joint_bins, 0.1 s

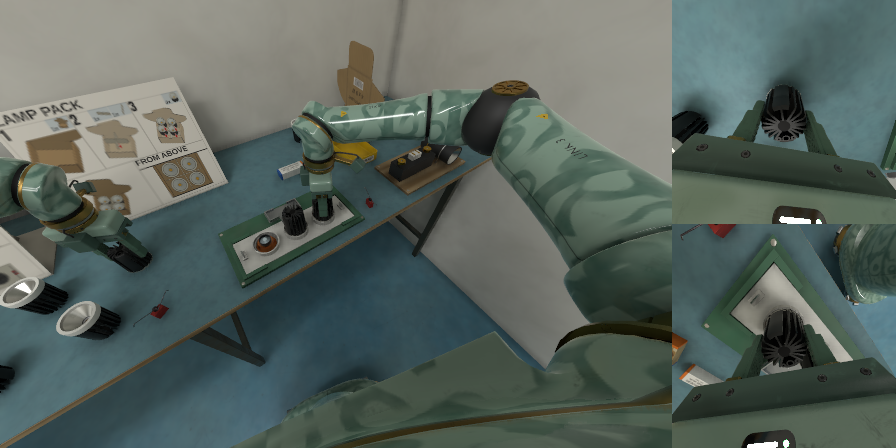R joints 99 24 -102 81 -117 93 134, 559 -126 66, 0 -1 -100, -97 25 0, 54. L joints 108 44 -122 75 -99 78 -5, 577 346 46, 0 0 -100, -17 -98 0, 54. Torso joints 271. Base. Camera 165 -25 498, 58 -20 -79, -33 -94 0

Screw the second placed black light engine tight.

127 128 130 128 126 129 144 95 128 128 128 128 128 128 128 95 128 128 128 128
